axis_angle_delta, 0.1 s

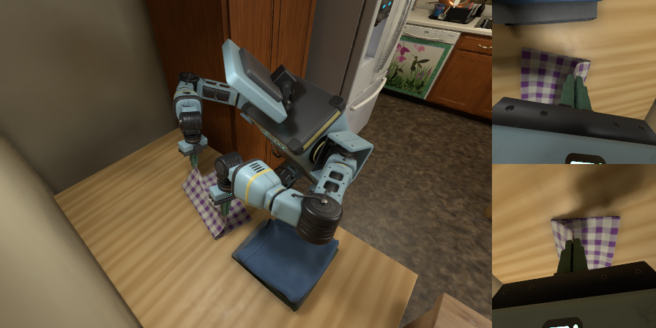R 468 -166 923, 13 2 -99, -98 -16 -13, 2. L 480 124 916, 19 5 -98, 98 -2 19, 3. Base. Camera 685 605 1644, -38 -61 -69, -84 54 -2

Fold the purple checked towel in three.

right position: -1.9 -0.1 -1.1; rotation: 0.12 -0.21 0.97 2.1; gripper: 0.4
left position: -1.7 0.0 -1.0; rotation: 0.44 -0.88 -0.15 1.9; gripper: 0.4
base: 0.0 0.0 0.0
